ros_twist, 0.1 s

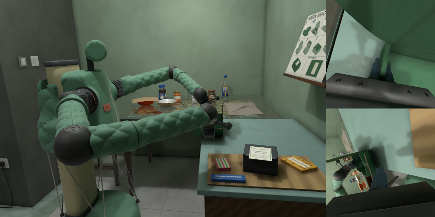R 753 -197 93, 8 76 -64, -3 -64 -77, 0. L 785 223 22, 48 -1 -88, -3 -100 0, 9. Base. Camera 754 -1243 463, -21 95 -23, 98 20 -6

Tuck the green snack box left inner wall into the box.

right_twist: {linear: {x: 0.000, y: 0.000, z: 0.000}, angular: {x: 0.00, y: 0.00, z: 0.00}}
right_gripper: {position: 0.002}
left_twist: {linear: {x: 0.000, y: 0.000, z: 0.000}, angular: {x: 0.00, y: 0.00, z: 0.00}}
left_gripper: {position: 0.007}
cmd_vel: {linear: {x: 0.000, y: 0.000}, angular: {z: 0.00}}
